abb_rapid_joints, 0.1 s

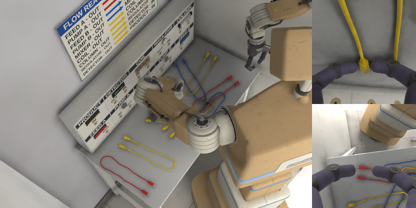R joints 113 -4 -126 85 -61 37 61, 364 -108 227, -19 -9 -98, -42 91 0, 22, tips 0 -20 130, 0 19 131. L joints 73 26 -123 80 -58 -34 113, 418 363 4, 27 37 -89, -81 59 0, 18, tips 0 18 130, 0 -17 130. Torso joints 662. Base. Camera -334 463 1390, 50 -8 -86, -30 -95 -9
T_ROB_R: MoveAbsJ [113.1,-3.6,-126.3,84.6,-60.8,36.7,60.7], vmax, fine, tool0;
T_ROB_R: g_MoveTo 22.4;
T_ROB_R: Set_thumb [0.0,-19.8,129.8];
T_ROB_R: Set_index [0.0,19.1,130.7];
T_ROB_L: MoveAbsJ [73.0,25.8,-123.3,79.6,-57.7,-34.0,113.2], vmax, fine, tool0;
T_ROB_L: g_MoveTo 17.6;
T_ROB_L: Set_thumb [0.0,17.5,130.2];
T_ROB_L: Set_index [0.0,-16.6,130.4];
Set_torso [662.2];
Set_base [0.0,0.0,0.0];

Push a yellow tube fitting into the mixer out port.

T_ROB_R: g_MoveTo 22.2;
T_ROB_R: Set_thumb [0.0,-19.7,129.8];
T_ROB_R: Set_index [0.0,19.4,130.2];
T_ROB_L: MoveAbsJ [72.4,25.1,-122.4,77.3,-58.7,-32.9,114.5], vmax, fine, tool0;
T_ROB_L: g_MoveTo 18.0;
T_ROB_L: Set_thumb [0.0,17.4,130.4];
T_ROB_L: Set_index [0.0,-16.9,130.5];
Set_base [0.0,-0.1,0.0];
